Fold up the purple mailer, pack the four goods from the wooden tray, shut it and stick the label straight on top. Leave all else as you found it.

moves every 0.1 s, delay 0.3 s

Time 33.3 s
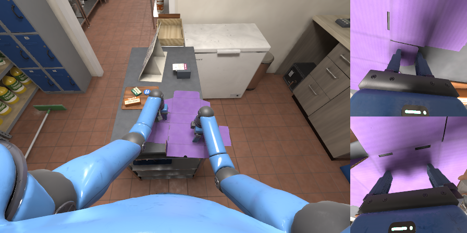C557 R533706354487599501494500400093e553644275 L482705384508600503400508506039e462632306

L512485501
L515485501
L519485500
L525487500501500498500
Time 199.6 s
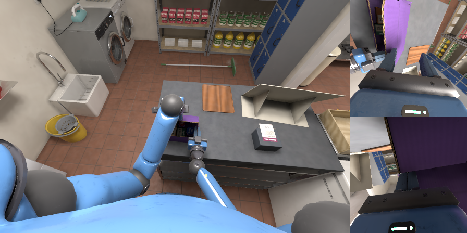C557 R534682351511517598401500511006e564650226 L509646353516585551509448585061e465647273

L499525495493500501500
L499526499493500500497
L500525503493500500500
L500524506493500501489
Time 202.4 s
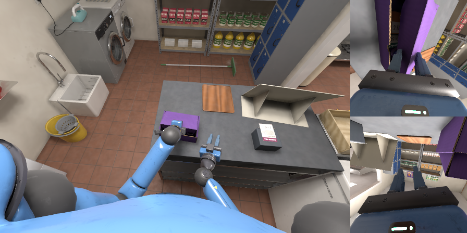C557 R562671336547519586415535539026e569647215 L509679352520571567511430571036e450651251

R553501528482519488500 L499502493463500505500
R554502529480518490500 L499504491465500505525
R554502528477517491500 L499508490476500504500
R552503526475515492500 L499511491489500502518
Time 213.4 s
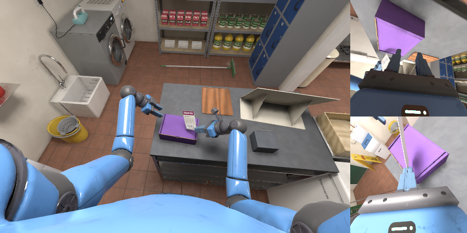C557 R528678346425562525560547565000e559650254 L483677374561579505492500600040e449641292

R484512500472504514500 L503506502
R495516500485502501500
R499516499492501495500
R500515499494501494500
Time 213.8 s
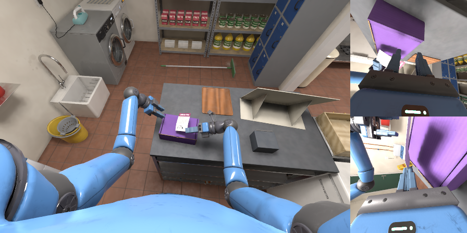C557 R515682346406534506535592520000e560647265 L485681375562579504494500600040e449640294

R500512499495500495500
R500509500496500497500
hold
R500501500499500500500
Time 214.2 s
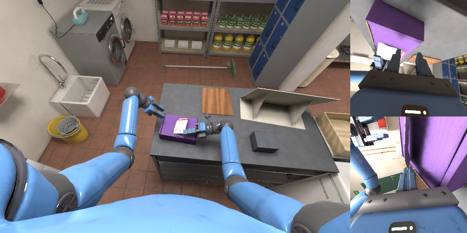C557 R515689346408540503540591507000e560646268 L485681376561579504494500600040e450640294

hold
hold
R501500500 L517504490500503503500
R502500501500499500500 L534508481500506505500
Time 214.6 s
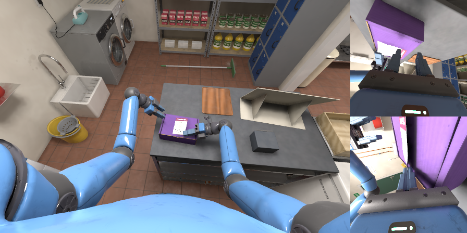C557 R515691346409541501541591504000e560646268 L485681375561579504494500600040e450640293

R503500501500498500500 L540510478500508506500
L539510479500508506500
R501500500 L535508481500507506500
L528508484500507506500
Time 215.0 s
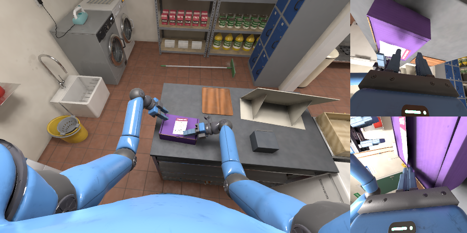C557 R516691347409541500541591505000e561646270 L497684369557582499502500600040e455642290

L515510490
L504513496
L499513499
L499510500
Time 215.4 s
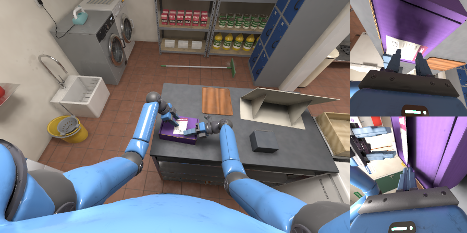C557 R516691347409541500541591505000e560645270 L508688363550587494511500599040e459642289

L500506500
R501499500500500500513 L500505500
R501498500
R501497500
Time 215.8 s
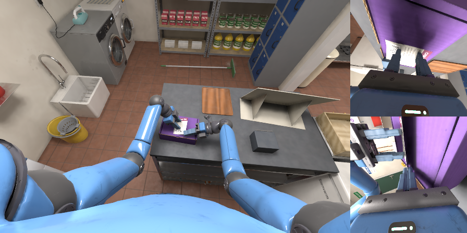C557 R516691347409541500541591505000e561645271 L509692362550586494511500599040e460642289

R501497500
R501497500
hold
hold
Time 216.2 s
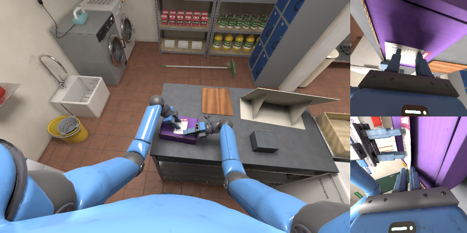C557 R516690347409541500541591505013e561646270 L509693363550586494511500599040e460642289

R505499501
R511497500
R517494501
R521492501 L500502500
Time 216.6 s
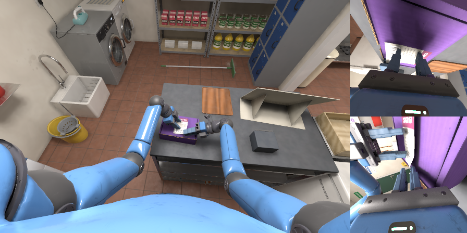C557 R516689347409541500541591505013e561646270 L509693363550586495511499599040e460642289

R524489501 L500497500
R526486501501500500517 L501492501499498502490
R527484500505503499500 L502492504496485506500
R528484498508506498500 L504495507493471511500
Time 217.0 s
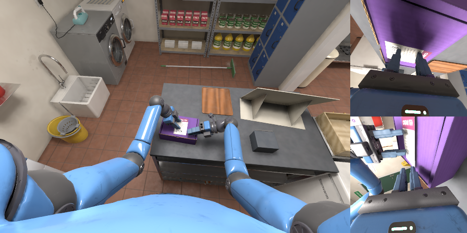C557 R524686347409541500541591505013e563645270 L509693363550587495511500599040e460642289

R528483496509508497500 L504497508492464512500
R528482496509508497500 L505497509494462511500
R528484497508508497500 L505498510496461510500
R526486499507508498500 L504497510497461508500
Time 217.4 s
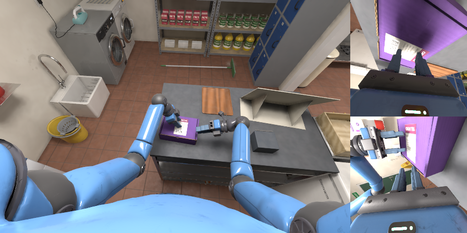C557 R536680346410543509544589510030e565647263 L510690365540592501481507598030e463642288

R515491500504505499500 L504497510499460506500
R504497500 L504497511501460505500
L504497510503460504500
L504498508504463503500
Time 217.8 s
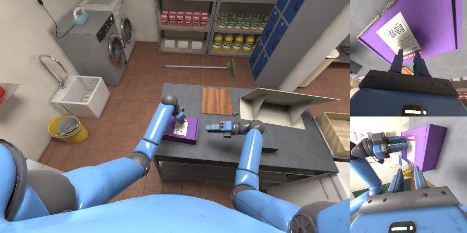C557 R548673345414545525549586514030e565649258 L511689369522596514429506570030e467641288

L503506506503477501500
L501514503
L500516501
L499513500
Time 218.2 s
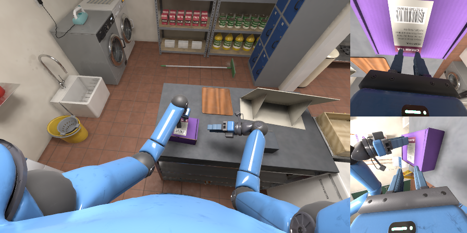C557 R548673345414545525549586514030e566649258 L514688373505596527402500521030e471640288

L499507500
hold
L499502499
L499497496
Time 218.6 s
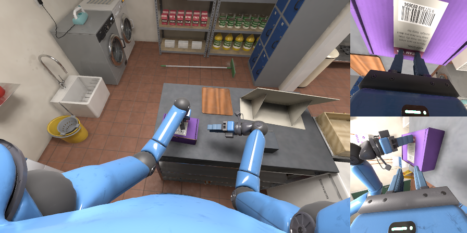C557 R548673345414545525549586515030e566649258 L514693374505596528402500518030e472640289

L496496482499500500500
L494498469
L495504474
L498508489
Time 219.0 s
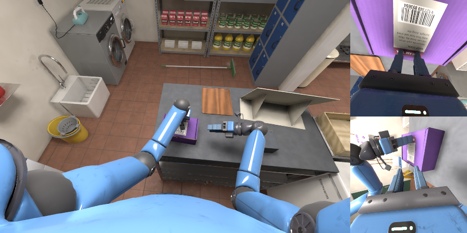C557 R548673345414545525549586514030e565649257 L513692372505596527402500518030e470641285

L500507499
hold
L500502500
L500497497
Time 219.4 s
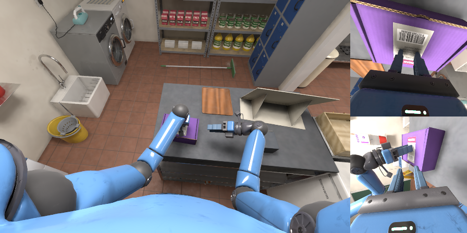C557 R548672346414545525549586515030e566649259 L512694365505596528402500518030e468644281

L497496482
L494498468
L495504475
L498508490
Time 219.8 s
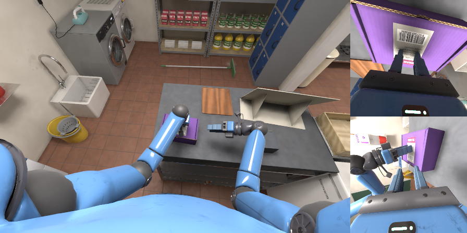C557 R548673345414545525549586514030e565649257 L512693363505596527402500518030e467645277

L500507499
R501501502 L500506501
L500501501
L500497501
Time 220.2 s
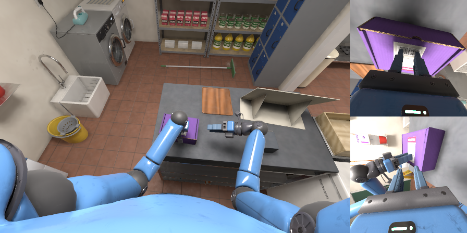C557 R548672346414545525549586515030e566649259 L510694356505596528402500518030e464647273

L500496501
hold
hold
hold
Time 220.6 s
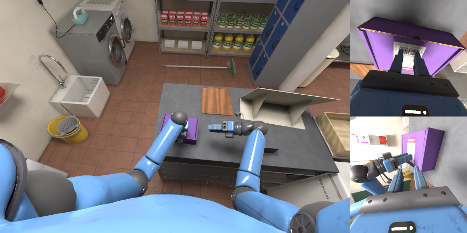C557 R548673345414545525549586514030e565649257 L510693355505596527402500518030e464647272

L500487500
L497477501500500500510
L481479504502500500500
L463486508503500500500
